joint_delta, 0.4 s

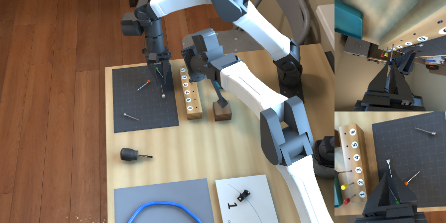R joints -10 46 69 76 65 66, 474 -262 37, -9 44 -89, 98 20 0, 18. L joints 61 49 56 23 91 2, 375 -253 85, 41 -67 -62, 85 52 -1, 8. Camera 364 576 1045, 7 -58 -81, -100 -4 -5

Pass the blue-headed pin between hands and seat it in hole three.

L500500518483500500492
